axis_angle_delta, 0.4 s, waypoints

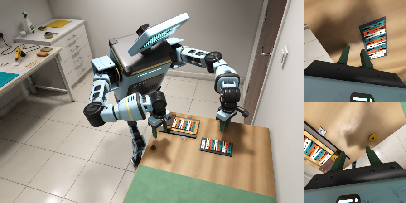R 513 -143 68, 0 0 -100, 20 -98 0, 62. L 673 147 75, 0 -1 -100, 17 -98 1, 34. Base. Camera 1226 -538 913, -70 36 -62, 50 87 -6

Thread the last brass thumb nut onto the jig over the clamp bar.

right position: 3.1 -6.3 -2.9; rotation: -0.02 0.00 1.00 17.4
left position: 0.0 0.0 0.0
